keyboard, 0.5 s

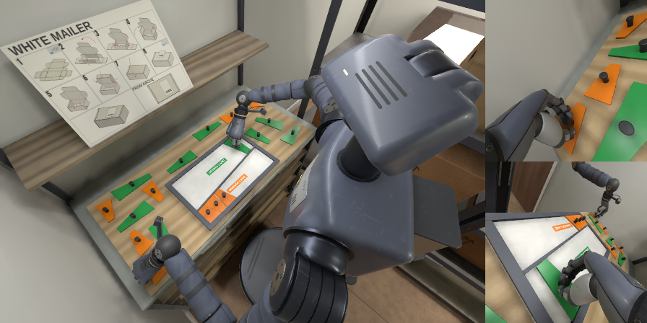R -12 848 687, -3 100 1, -33 0 -94, 7, tips 15 35 124, 24 58 125, 6 56 126, -10 43 56, -22 41 51. L -310 857 122, 0 100 0, 93 0 37, 17, tips 15 -29 124, 24 -60 126, 6 -62 125, -10 -40 66, -22 -39 59. Base. Camera 889, 1 83 56, 100 -1 0

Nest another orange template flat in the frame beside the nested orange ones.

R> d16 f2 w19 x7 L> x10 thumb 1 -4 -1 index 0 4 -1 middle 0 4 -1
